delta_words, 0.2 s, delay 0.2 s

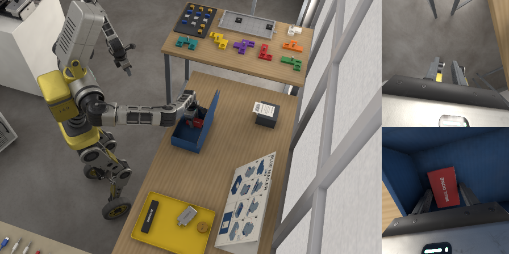R 60 1559 1127, 16 99 -6, -35 0 -94, 67. L -313 1377 1327, 15 98 9, 51 0 -86, 30. Base. Camera 1579, 2 82 57, 100 -3 0

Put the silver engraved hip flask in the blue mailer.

R left 6 up 39 away 3 tipaway 0 L right 0 B500500500
